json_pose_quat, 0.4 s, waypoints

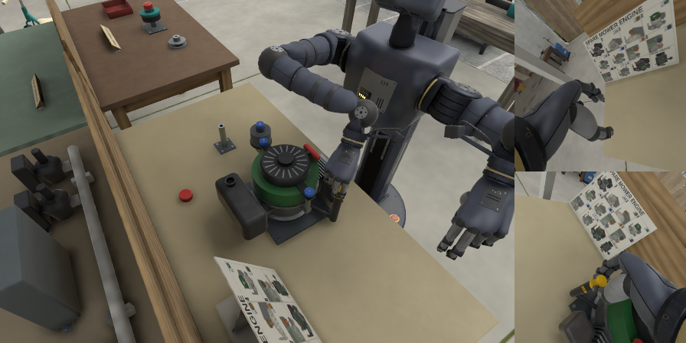R 450 168 929, 6 0 -100, 92 38 6, 9, tips 15 35 124, 24 60 125, 6 58 125, -10 43 56, -22 41 51. L 460 440 1072, 0 0 -100, -96 -29 0, 63, tips 15 -8 124, 24 -85 125, 6 -85 125, -10 -40 66, -21 -39 60. Base. Camera 932 450 1639, -37 -53 -76, -78 62 -4
{"right": {"position": [0.450, 0.168, 0.929], "rotation": [0.026, 0.554, 0.832, 0.020], "gripper": 0.009, "thumb": [0.015, 0.035, 0.124], "index": [0.024, 0.060, 0.125], "middle": [0.006, 0.058, 0.125], "ring": [-0.010, 0.043, 0.056], "little": [-0.022, 0.041, 0.051]}, "left": {"position": [0.460, 0.440, 1.072], "rotation": [0.002, 0.804, -0.595, 0.001], "gripper": 0.063, "thumb": [0.015, -0.008, 0.124], "index": [0.024, -0.085, 0.125], "middle": [0.006, -0.085, 0.125], "ring": [-0.010, -0.040, 0.066], "little": [-0.021, -0.039, 0.060]}, "base": [0.000, 0.000, 0.000]}

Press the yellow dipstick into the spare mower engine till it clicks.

{"right": {"position": [0.450, 0.168, 0.911], "rotation": [0.024, 0.554, 0.832, 0.021], "gripper": 0.000, "thumb": [0.019, 0.059, 0.114], "index": [0.021, 0.045, 0.119], "middle": [0.006, 0.048, 0.120], "ring": [-0.010, 0.042, 0.056], "little": [-0.021, 0.041, 0.051]}, "left": {"index": [0.024, -0.086, 0.125], "middle": [0.006, -0.086, 0.125], "ring": [-0.010, -0.040, 0.065], "little": [-0.021, -0.039, 0.058]}, "base": [0.000, 0.000, 0.001]}
